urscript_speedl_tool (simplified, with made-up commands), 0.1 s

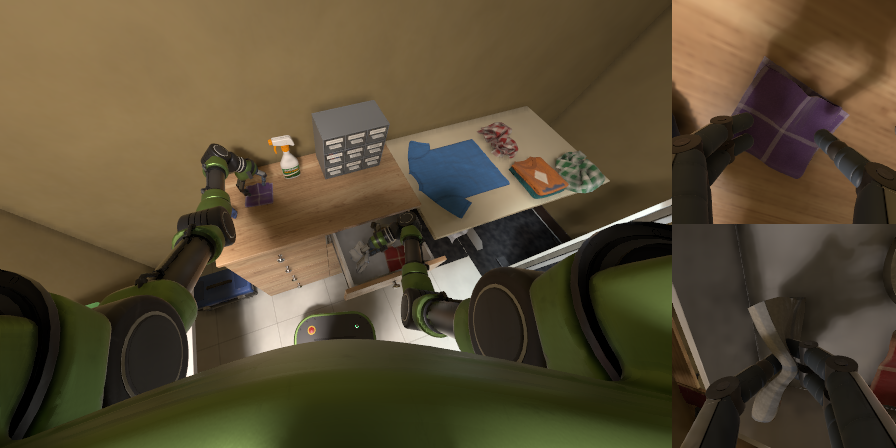R 130 925 331, -37 92 -12, 87 39 29, 0, tips 0 -5 146, 12 7 149, -12 5 148. L -355 808 593, 0 100 0, 80 0 60, 60, tips 0 39 146, 12 -38 146, -12 -38 146. Base. Camera 1015, 0 89 45, 100 0 0

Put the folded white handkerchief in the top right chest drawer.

right: speedl(in_tool([-0.004, 0.081, 0.036, 0.02, -0.02, 0.01]), a=5)
right: rq_move(255)
right: set_thumb([0.000, 0.000, 0.000])
right: set_index([0.000, 0.000, 0.000])
right: set_middle([0.000, 0.000, 0.000])
left: speedl(in_tool([0.000, 0.005, 0.022, 0.02, -0.03, 0.14]), a=5)
left: rq_move(134)
left: set_thumb([0.000, 0.000, 0.000])
left: set_index([0.000, 0.000, 0.000])
left: set_middle([0.000, 0.000, 0.000])
set_base([0.000, 0.000, 0.00])
